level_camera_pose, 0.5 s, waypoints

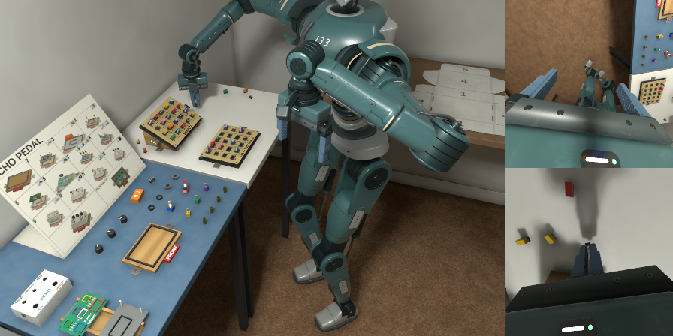R -266 933 1517, 0 100 0, 100 0 9, 6. L 86 608 792, 0 100 -1, -69 0 72, 110. Base. Camera 1817, -3 65 76, 100 4 0
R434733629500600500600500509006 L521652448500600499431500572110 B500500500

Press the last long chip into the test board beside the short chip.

R445730614501600500567499574000
